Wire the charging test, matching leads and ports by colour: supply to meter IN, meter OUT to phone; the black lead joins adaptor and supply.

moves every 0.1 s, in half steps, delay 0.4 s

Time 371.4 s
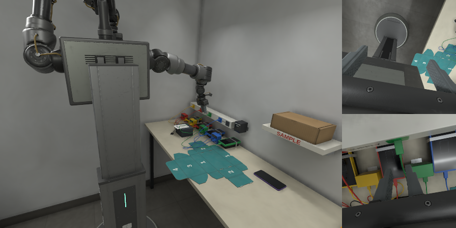C519 R574617618527595514547500412024e557528553 L416505519500600500590500544110e363418474

R369528534493432507500
R378538533493434505500
R387556538496436502500
R399574543498438500500
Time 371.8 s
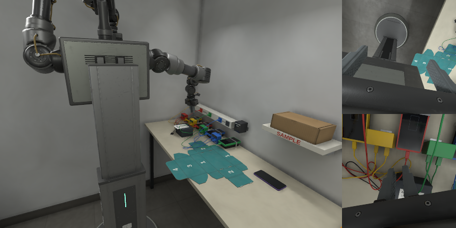C519 R548620622516597519578499437014e555531554 L415505519500600500590500544110e363418474

R415588545498444500500
R435596539500454500500
R461588528500468500500
R482570514502482500500
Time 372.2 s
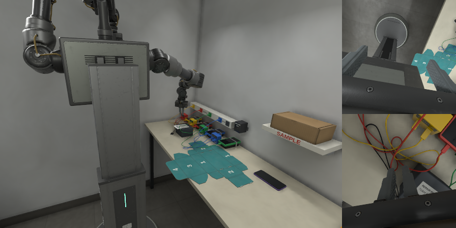C519 R524629628505598520597500477014e546540561 L415505519500600500590500544110e363418474

R497542506
R502520500
hold
hold
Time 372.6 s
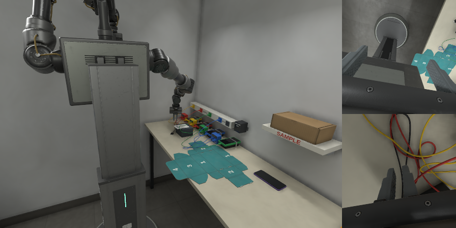C519 R512646635499598519600500505014e530551568 L415505519500600500590500544110e363418474

hold
R500510502
R497522506
R493536507
R493544509
